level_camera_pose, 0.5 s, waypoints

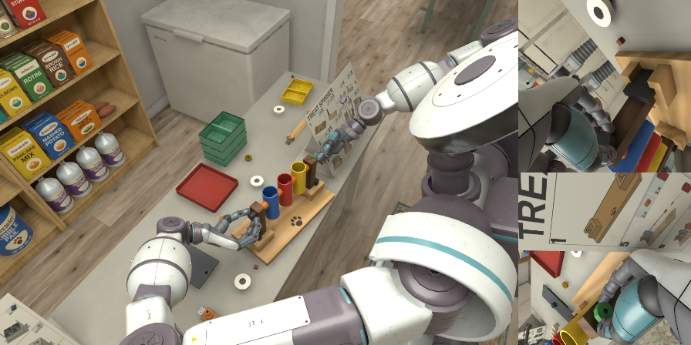R 155 922 847, -69 0 -72, -24 94 24, 10, tips 14 37 153, 29 80 155, 9 54 89. L -82 924 600, 69 0 72, -63 -49 60, 18, tips 21 -37 153, 34 -74 154, 9 -76 154. Base. Camera 1907, -4 76 65, 100 6 0
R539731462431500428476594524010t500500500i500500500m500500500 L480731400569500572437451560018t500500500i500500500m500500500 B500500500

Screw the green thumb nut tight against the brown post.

R539730462431500428475594524019t506493500i494506500 L480731400569500572437451560003t501479494i498509497m500509496
